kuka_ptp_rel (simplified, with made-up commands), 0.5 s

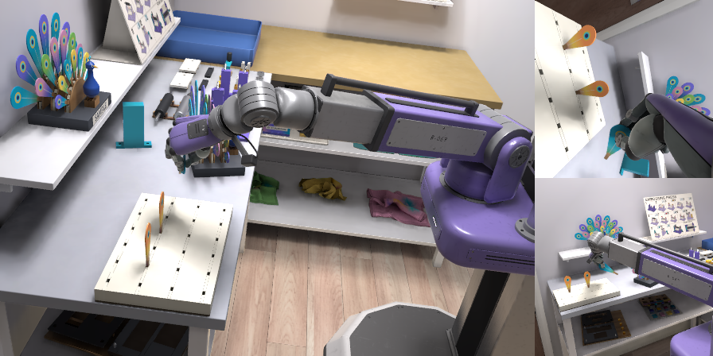R joints -28 102 126 -35 -68 1, 713 216 119, 18 -53 -83, 95 31 1, 0, tips 15 41 121, 24 54 121, 6 53 123, -8 28 65, -16 31 56. Torso joints 493. Base. Camera 535 1206 698, 1 -86 -51, -99 -7 11

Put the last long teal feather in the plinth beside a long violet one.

PTP_REL {A1 2.54, A2 -4.48, A3 -73.3, A4 -9.24, A5 5.33, A6 -5.00}
